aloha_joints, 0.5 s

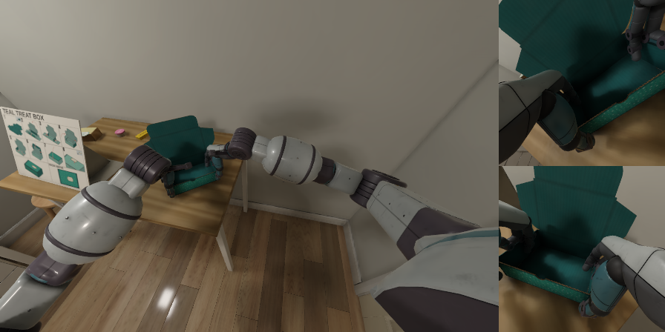R joints 66 43 -50 112 40 -63 59, 722 -78 48, 0 37 -93, 100 6 3, 42, tips 2 17 151, 22 104 153, 8 55 94. L joints 67 31 -50 113 19 -96 51, 714 95 45, -1 11 -99, -100 -4 0, 47, tips 21 -12 153, 20 -104 154, 9 -55 94. Torso joints 448. Base. Head -24 46. Camera 203 -33 586, 64 -28 -72, -40 -91 0
[1.176, 0.544, -0.873, 1.970, 0.337, -1.671, 0.898, 0.39, 0.021, -0.012, 0.153, 0.020, -0.104, 0.154, 0.009, -0.055, 0.094, 1.153, 0.746, -0.871, 1.962, 0.695, -1.107, 1.026, 0.35, 0.002, 0.017, 0.151, 0.022, 0.104, 0.153, 0.008, 0.055, 0.094, 0.448, 0.000, 0.000, 0.000, -0.417, 0.803]

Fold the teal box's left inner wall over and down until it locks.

[1.150, 0.548, -0.862, 1.950, 0.335, -1.627, 0.907, 0.39, 0.021, -0.012, 0.153, 0.019, -0.104, 0.154, 0.009, -0.054, 0.092, 1.153, 0.737, -0.876, 1.934, 0.728, -1.105, 1.014, 0.35, 0.003, 0.017, 0.151, 0.022, 0.104, 0.153, 0.009, 0.055, 0.095, 0.448, 0.000, 0.000, 0.000, -0.417, 0.803]
